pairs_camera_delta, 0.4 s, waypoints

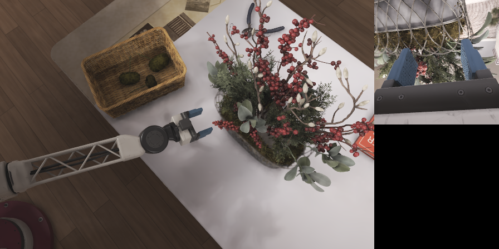R 56 -10 1053, 90 -33 29, -41 -85 32, 68. Camera 1124, -5 -33 -94

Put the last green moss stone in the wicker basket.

position x=+30 y=-7 z=+13 rotation rx=+1.9 ry=+4.2 rz=-1.6
